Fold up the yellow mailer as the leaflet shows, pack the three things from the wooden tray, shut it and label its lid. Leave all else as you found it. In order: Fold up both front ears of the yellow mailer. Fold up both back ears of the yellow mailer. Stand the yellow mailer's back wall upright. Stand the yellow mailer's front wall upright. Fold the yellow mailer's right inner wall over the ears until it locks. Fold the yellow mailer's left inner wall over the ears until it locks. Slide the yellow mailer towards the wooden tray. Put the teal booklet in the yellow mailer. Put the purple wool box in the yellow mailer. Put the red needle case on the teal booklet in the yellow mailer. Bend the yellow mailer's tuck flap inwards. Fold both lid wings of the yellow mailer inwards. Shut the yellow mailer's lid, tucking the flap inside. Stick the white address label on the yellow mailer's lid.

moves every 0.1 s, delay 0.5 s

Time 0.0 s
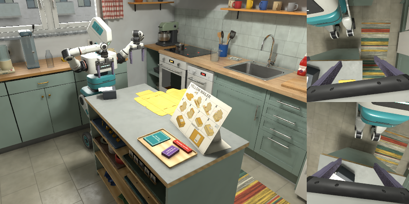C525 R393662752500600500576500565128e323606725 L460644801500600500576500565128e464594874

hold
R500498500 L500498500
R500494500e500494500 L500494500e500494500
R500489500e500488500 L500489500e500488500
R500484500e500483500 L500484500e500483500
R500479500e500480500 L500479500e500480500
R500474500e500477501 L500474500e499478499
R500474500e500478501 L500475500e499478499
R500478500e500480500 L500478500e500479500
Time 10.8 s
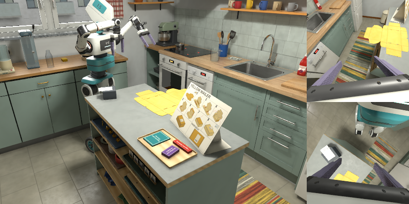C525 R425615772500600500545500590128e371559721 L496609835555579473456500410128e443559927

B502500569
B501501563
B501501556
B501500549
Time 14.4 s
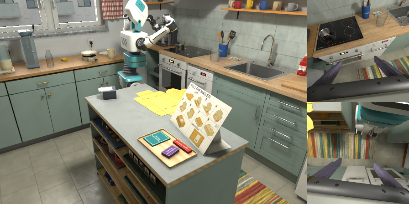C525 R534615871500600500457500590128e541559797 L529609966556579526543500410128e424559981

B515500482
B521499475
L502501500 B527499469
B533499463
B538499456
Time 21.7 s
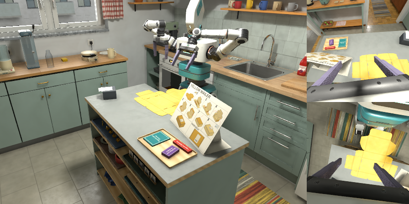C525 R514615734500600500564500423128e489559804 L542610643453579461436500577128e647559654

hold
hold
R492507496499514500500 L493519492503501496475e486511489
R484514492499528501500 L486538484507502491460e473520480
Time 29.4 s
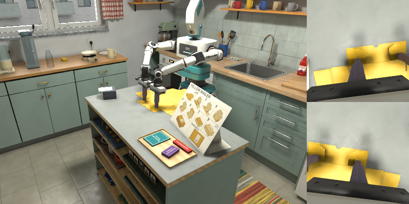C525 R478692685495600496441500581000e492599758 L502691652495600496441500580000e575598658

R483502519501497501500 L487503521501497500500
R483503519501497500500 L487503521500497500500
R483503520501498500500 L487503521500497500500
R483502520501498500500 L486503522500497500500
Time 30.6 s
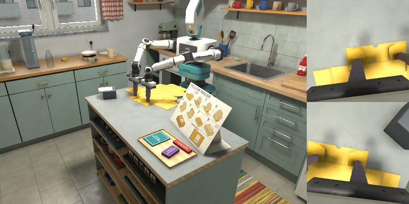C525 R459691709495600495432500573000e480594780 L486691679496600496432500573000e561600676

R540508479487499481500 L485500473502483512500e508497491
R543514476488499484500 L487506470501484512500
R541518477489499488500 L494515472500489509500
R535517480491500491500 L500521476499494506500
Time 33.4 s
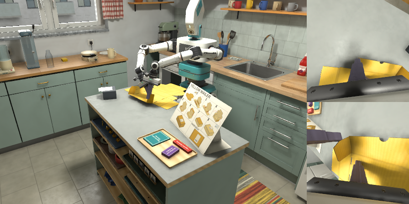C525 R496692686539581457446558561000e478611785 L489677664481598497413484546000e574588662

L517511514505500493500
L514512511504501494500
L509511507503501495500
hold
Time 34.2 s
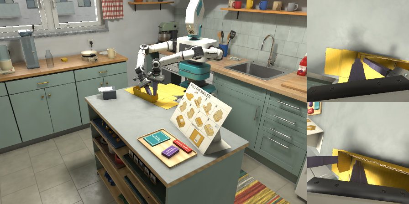C525 R496692686538581456446558561000e478611785 L502676676496599512411491546000e576588660

hold
hold
hold
hold
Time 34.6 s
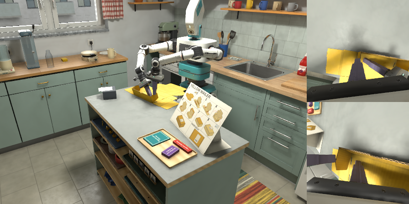C525 R496692686538581457446558561000e478611785 L500673674497599512411491546000e575588660

L499502499
L499502498
hold
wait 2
R494489508501500501500 L518496506498504499500
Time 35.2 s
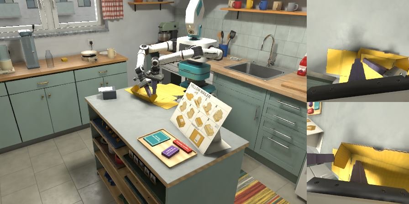C525 R496692686538581457446558561000e478611785 L500673674497599512411492546000e575588661

R489473519502500502500 L538490512496508499500
R487471532505500504500e493469525 L547490514496510500500e533470484
R489481543508500506500e495470527 L548496513497510500500
R488490548509500507500e497473529 L548505511497511499500
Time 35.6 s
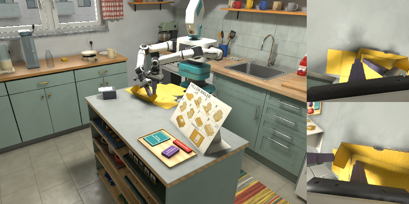C525 R496692686538581457446558561000e478611785 L500673674497599512411492546000e575588661

R488493550509499508500 L547512510497512499500
R488493551510499508500 L547514510497512499500
R488492550510500508500 L545514510497511499500
R489494551510500508500 L537521509497508499500
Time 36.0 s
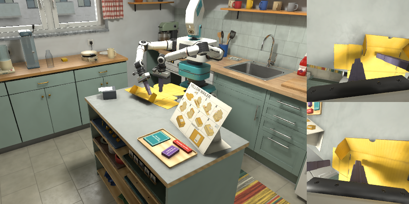C525 R491682699533586462443551565000e476600796 L518670679498600506418495558000e587577654

R488495551510500508500 L526526506499505499500
R487499551509500507500 L515521504500503499500
R487504550509500507500e505502530 L507511502e499509497
R488508550509499507500e505507529 L503505501e501509496
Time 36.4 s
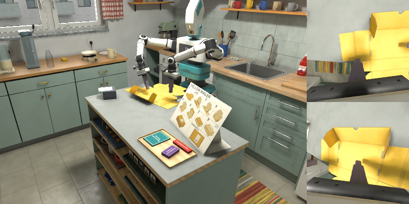C525 R486679721522594474438534570000e476590809 L538675684499600501430498571000e597574650

R488511549509499507500e505512529 Le502509496
R488512545508500506500e506511527
R490511539507500505500e506512524
R493507526505500504500e504511515
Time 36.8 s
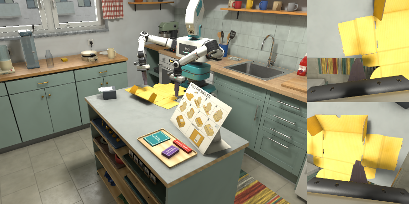C525 R481678743511598486435518574000e478587823 L546683685500600500433500575000e598576648

R496504514503500502500e502507508
R498502506e501502503
Re500501500
hold
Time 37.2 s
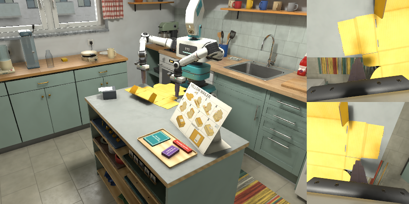C525 R476683762502600497433504575000e481592835 L546684686500600500433500575000e599579647

hold
hold
R500500500
L500500501
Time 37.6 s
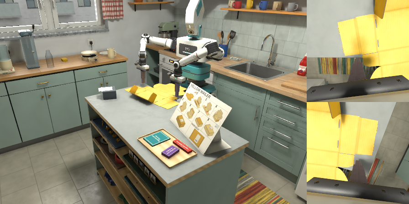C525 R475684766500600500433501575000e482594838 L546684685500600500433500575000e599579647

hold
L500499501
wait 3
R500514500500499501500 L503514503500499500500
R501526500500498501500 L505526506500498500500
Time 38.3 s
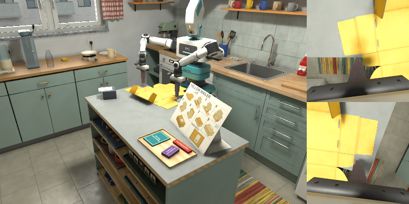C525 R475684766500600500433500575000e482594838 L546684686500600500433500575000e599578647

R502525500 L503526506
R502517498 L500517504e493516499
R505509494500500500500 L496509506e495517498
R508503492 L492503508e493511501
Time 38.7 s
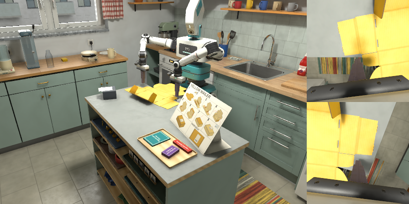C525 R475686766500600500433500574000e481595837 L547686686500600500433500574000e598579647

R506502494 L492501507e493505503
R504500496 L495500504e497501501
R504493496 L495492504
R505484495 L494483505
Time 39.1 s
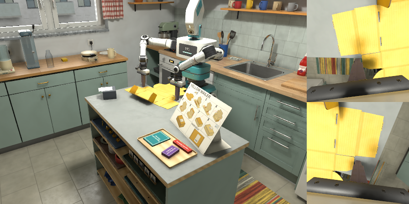C525 R476694765500600500432500573000e480597834 L547694689500600500432500573000e595586647

R508476492 L492476508
R511474489 L489475512
R514477486 L486476515
R516481483 L484480518
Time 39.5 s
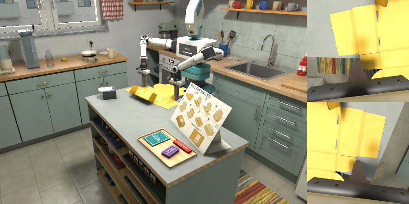C525 R477693764499600501432498574000e479597833 L546693689501600499432502573000e593586647

R519487480 L481487520
R521495478e496492480 L479494522
R521502478e495495477 L479501521
R520505478e495497474 L480505521
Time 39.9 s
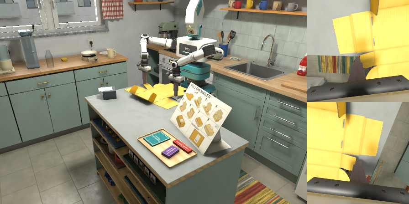C525 R480682761498600501432498574000e480593832 L544682692501600499432502573000e593581649

R519510480e496498473 L482509520
R516514483e497502475 L484513517
R514515485 L486515514
R512516487 L488516512
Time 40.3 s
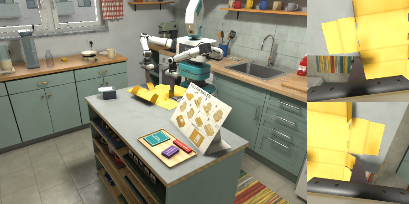C525 R487679753499600501432499573000e478590824 L535679701501600500432501573000e585581654

R509519491 L491519510
R506519493 L493519507
R503513496 L496513503
R501502499 L499502501
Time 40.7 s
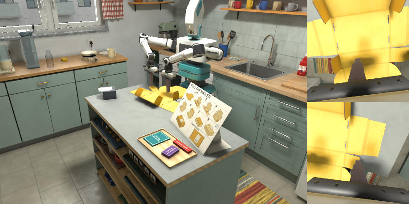C525 R495684745500600500432499573000e476591813 L528684709500600500432500573000e576585660

R500481501 L501481499e504486500
R497462501 L501462497
R490456499 L499456490
R481460497 L496460481
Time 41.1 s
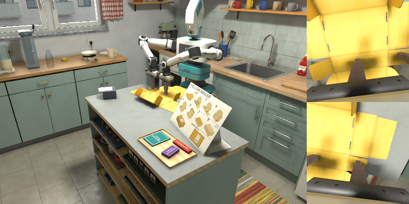C525 R498691742500600500432499573000e475594807 L525691712500600500432500573000e572590664

R468471496 L493471469
R459483497 L493483459
R455493504e501499509 L501493455
R455499512 L510500454
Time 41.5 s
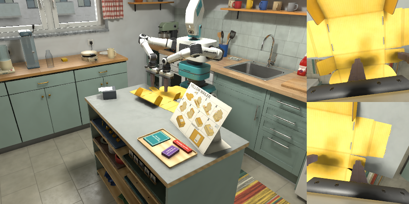C525 R496678742499600500432500573000e476589811 L525678710499600500432500573000e576582662

R455503517 L514503455
R456505519 L516504455
R456505520 L517505455
R456505520 L517506455
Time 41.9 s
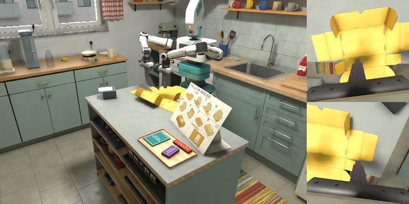C525 R480670742500600500432500573000e477587815 L524670694500600501432499573000e585580655

R458509520 L517509456e523505489
R461514520 L517514460
R470522519 L516522470
R480527516 L515527480
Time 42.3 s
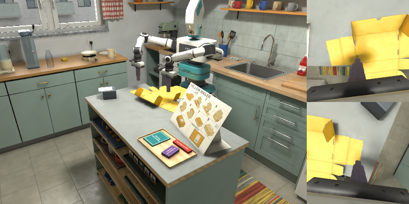C525 R460671750500600500432500573000e477590821 L530671674500600501432499573000e597582647

R489521510 L510521488
R495512505 L504511494
R498505502 L502505498
Re500497499
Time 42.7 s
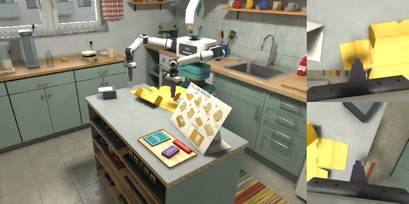C525 R444677758501600500432500573000e477594824 L537677657500600501432499574000e607586642

hold
L500500500
hold
hold
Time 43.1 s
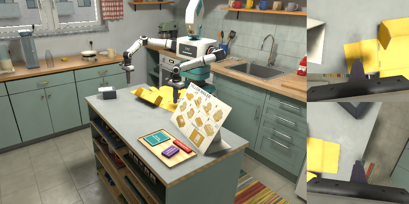C525 R441684761500600500432500573000e477597824 L540684654500600500432500574000e609589640

R513500488 L510500485
R525500476500501500500 L520500471500501500500
R528499472500502500500 L523500466500502500500
R524500475 L520500471
R516501484 L513500482
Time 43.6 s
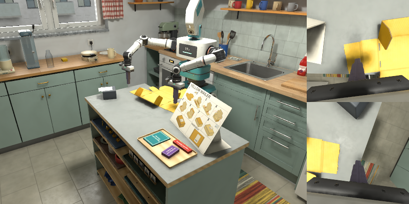C525 R441684761500600500432500573000e477596824 L540684654500600500432500573000e609589640

R509500492 L506500491
R504500496 L502500496
L501500498
hold
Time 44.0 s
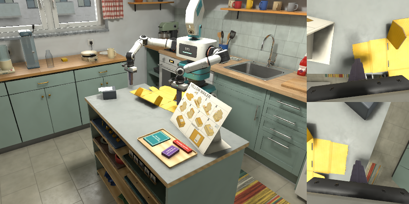C525 R450684752500600500433500575000e476595818 L548684642500600500434500575000e620590638

hold
hold
R500514500 L501514499
R500527500 L501526499e494509499
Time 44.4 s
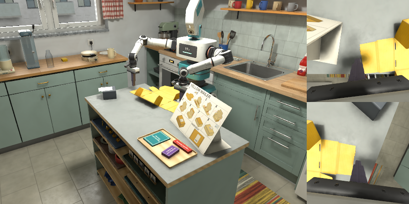C525 R454684748500600500433500575000e476595817 L551684638500600500434500575000e622591638

R501526499 L500526499e493506500
R502516497 L498517501e494506500
R506508494 L495508507e492503501
R509502491500501500500e499496492 L492502510e490499502
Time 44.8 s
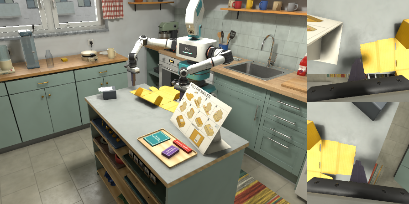C525 R454686748500600500433500575000e476596817 L551686638500600500434500575000e621592638

R508501492e500496492 L493501508e492499501
R505500494 L495500504e498501500
R505494494 L495494505
R506487493 L494486506
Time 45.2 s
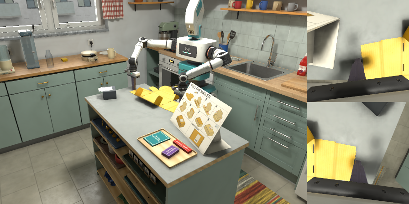C525 R455694747500600500433500575000e475599814 L550694639500600500433500575000e618594638

R508481491 L492480508
R510479488 L490479511
R515478483 L485478516
R517480480 L483481519
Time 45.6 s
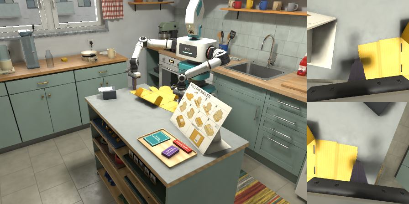C525 R456693746499600502434498575000e475598813 L549693640501600499433502575000e616594638

R508497490 L491497510502501502500
R490513510 L509513489
R485518518 L516518482
R485514517 L515514483
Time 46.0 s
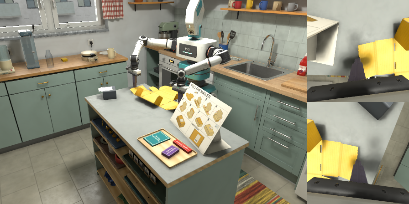C525 R458684744498600502434497575000e476594812 L547684642502600498433503574000e616590639

R490508511 L510508490
hold
hold
R501500500 L500500500
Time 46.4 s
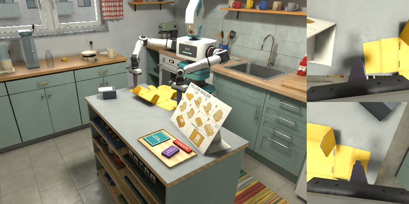C525 R457687745500600500434500575000e475596813 L548687641500600500434500575000e618592638

R501497500 L500497500
R504479502 L502479503500501500500
R509463501499500499500 L504463509500502501500e513482502
R520466489497500498500 L511469524500504502500e518483502
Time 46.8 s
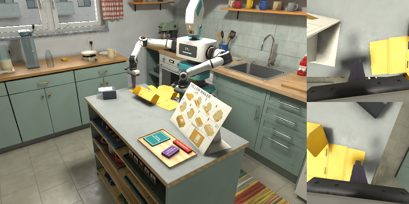C525 R454689747500600500434500575000e475597815 L551689639500600500434500575000e620593638

R529480474496500496500 L517487539499505502500
R534491464495499495500 L519498546499507503500
R536497462494500494500e499497481 L519500548500507503500
R537499462494500494500 L519499549500507503500
R536498461494500494500 L519499548500507503500
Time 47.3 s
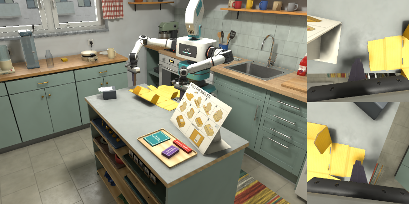C525 R457679747501600498434502575000e476593818 L552679642498600499435499576000e625587638

R535499460493500494500 L518500548500507503500e500496501
R532500459492500493500 L516501548500508503500e492494501
R529502456491500492500 L506504549499509503500
R525504453490500492500 L495508547499509504500
